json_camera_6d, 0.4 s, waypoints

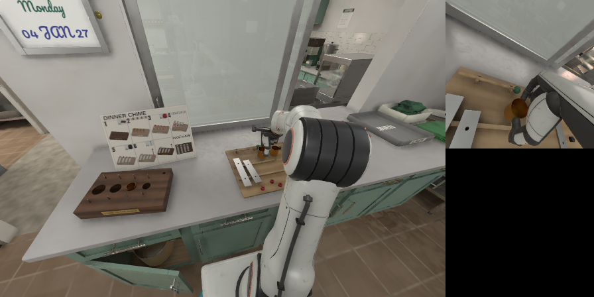R 241 14 885, -2 81 59, 11 -58 80, 30, tips 23 30 159, 24 99 156, 9 62 90, -14 59 80, -31 59 73. Base. Camera 1563, 0 -77 -64
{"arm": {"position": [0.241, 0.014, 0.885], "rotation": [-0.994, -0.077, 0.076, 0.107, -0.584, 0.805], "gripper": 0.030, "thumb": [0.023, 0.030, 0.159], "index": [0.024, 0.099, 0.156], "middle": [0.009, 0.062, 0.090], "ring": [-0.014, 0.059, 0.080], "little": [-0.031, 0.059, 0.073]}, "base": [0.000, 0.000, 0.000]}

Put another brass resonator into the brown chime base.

{"arm": {"position": [0.164, -0.001, 0.842], "rotation": [-0.998, -0.047, 0.047, 0.066, -0.586, 0.808], "gripper": 0.015, "thumb": [0.023, 0.037, 0.157], "index": [0.024, 0.093, 0.155], "middle": [0.009, 0.063, 0.089], "ring": [-0.015, 0.061, 0.080], "little": [-0.030, 0.059, 0.073]}, "base": [0.000, 0.000, 0.000]}
